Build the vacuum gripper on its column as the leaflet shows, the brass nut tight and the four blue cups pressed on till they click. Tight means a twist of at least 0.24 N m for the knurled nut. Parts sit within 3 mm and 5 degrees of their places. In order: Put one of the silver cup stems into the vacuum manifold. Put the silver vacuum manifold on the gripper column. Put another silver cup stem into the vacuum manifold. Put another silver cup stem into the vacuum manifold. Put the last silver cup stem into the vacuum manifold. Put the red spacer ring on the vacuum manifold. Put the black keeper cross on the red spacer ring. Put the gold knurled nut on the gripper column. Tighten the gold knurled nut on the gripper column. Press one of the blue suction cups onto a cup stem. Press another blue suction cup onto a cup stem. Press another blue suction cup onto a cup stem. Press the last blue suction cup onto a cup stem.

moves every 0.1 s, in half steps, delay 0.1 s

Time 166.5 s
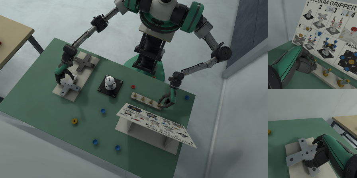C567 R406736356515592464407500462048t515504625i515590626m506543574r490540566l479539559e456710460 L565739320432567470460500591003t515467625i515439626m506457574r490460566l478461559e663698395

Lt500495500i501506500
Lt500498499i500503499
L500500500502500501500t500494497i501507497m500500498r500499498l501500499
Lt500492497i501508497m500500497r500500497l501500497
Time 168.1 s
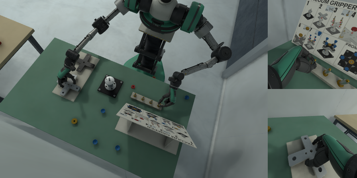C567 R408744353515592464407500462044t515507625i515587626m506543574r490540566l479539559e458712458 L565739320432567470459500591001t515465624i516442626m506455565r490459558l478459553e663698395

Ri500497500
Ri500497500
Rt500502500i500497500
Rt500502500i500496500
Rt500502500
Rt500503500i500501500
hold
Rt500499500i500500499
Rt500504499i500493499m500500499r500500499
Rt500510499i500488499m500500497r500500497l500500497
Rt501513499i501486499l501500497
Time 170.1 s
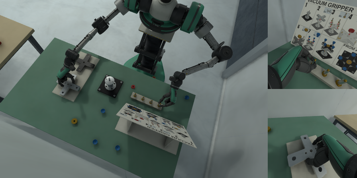C567 R408741353515592464407500462033t515513624i516580625m506544565r491541558l479540553e457711457 L564734320430567474465500594001t515465624i516442626m506455565r490458558l478459552e665695396

R538420507i501485498m500501498r499501498l500501499e487484509 L470438514500530500500
R562420510e491494511 L448436526500534500500t502492498
R579428514e495502511 L427444537500536500500
R586434514r500502499e499504506 L418454541499536502500
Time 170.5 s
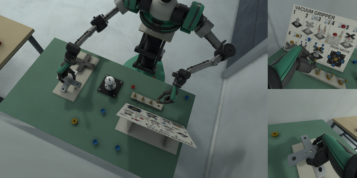C567 R417725354515592463407500462033t515513624i515579625m507545563r490541556l478541551e455710460 L557722324426567490487500599001t515464624i516442626m506455565r490458558l478459552e663692394

R590440514e502502501 L414468543499536502500
R595444514e503502495 L414482543500536500500
R599450515e505502492 L411494544500536500500
R602460514 L414506543500534500500
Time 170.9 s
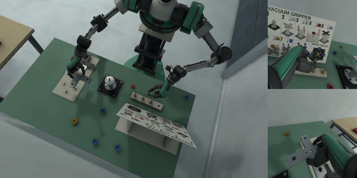C567 R436713357515592463407500462034t515513624i515579625m507545563r490543556l478541551e456710460 L539716334426567509513500599001t516464624i516442626m506455565r490458558l478459552e654694387

R604468515503500499500 L423512539500530500500
R606474515 L435514532502526501500
R609480514 L451512526501520503500
R607488510 L464510520499516502500
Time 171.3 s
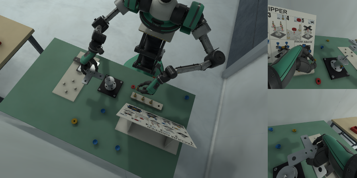C567 R457708360515592464407500463034t515513624i515579625m507545563r490543556l478541551e459712456 L523719342430567525533500594001t516464624i516442626m506455565r490458558l478459552e645697382

R594498504 L481504512
R576508496
R552516488
R531520484e511504490 L502498501500500500500
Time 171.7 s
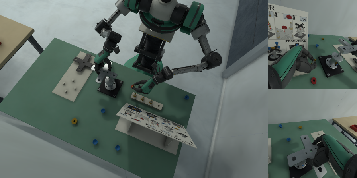C567 R475708361515592464407500463034t515513624i515579625m507545563r490543556l478541551e465715451 L520720344431567528538500592001t516464624i516442626m506455565r490458558l478459552e643697382

R515514488
hold
hold
hold
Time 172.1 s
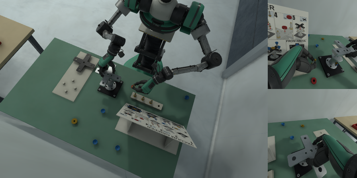C567 R478711358515592464407501462034t515513624i515579625m507545563r490543556l478541551e465715450 L520720344431567528538500592001t516464624i516442626m506455565r490458558l478459552e643697382

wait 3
R501496498
R503498495501500503500
R505498492502500504500
R505500492
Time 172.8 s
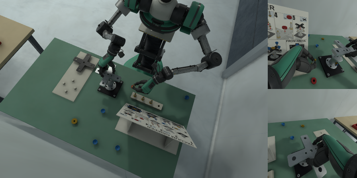C567 R478711358514592465407500462034t515513624i515579625m507545563r490543556l478541551e466714449 L520720344431567528538500592001t516464624i516442626m506455565r490458558l478459552e643697382

R505500492502500501500
R505500492503502502500
R504500493
R502504497
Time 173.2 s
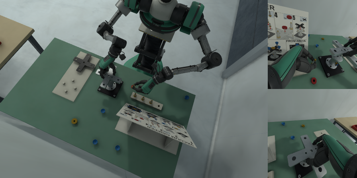C567 R479712356513593467407499463034t515513624i515579625m507545563r490543556l478541551e467713447 L520720344431567528538500592001t516464624i516442626m506455565r490458558l478459552e643697382

R501508498
R500508500
R502508501
R501508503
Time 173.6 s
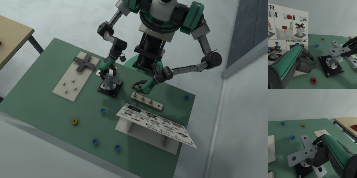C567 R479714355513593467407499463034t515513624i515579625m507545563r490543556l478541551e467714447 L520720344431567528538500592001t516464624i516442626m506455565r490458558l478459552e643697382

R501510503
R499508502
R500508500
R500508500t503514499i501485498
